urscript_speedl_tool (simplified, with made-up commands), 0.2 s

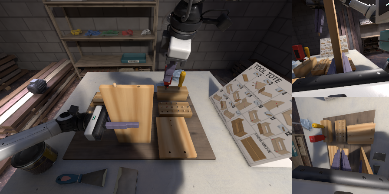R 80 226 352, -4 95 29, -20 28 -94, 6. L -38 355 244, 100 0 -1, -1 0 -100, 15. Base. Head 0 43. Camera 528, 0 68 73, 100 0 0

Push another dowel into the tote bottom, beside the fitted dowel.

right: speedl(in_tool([-0.104, 0.084, -0.177, -0.36, -0.24, -0.72]), a=5)
right: rq_move(255)
left: speedl(in_tool([0.000, 0.000, 0.000, 0.00, 0.00, 0.00]), a=5)
left: rq_move(255)
set_base([0.000, 0.000, 0.00])
set_head([0.00, 0.00])
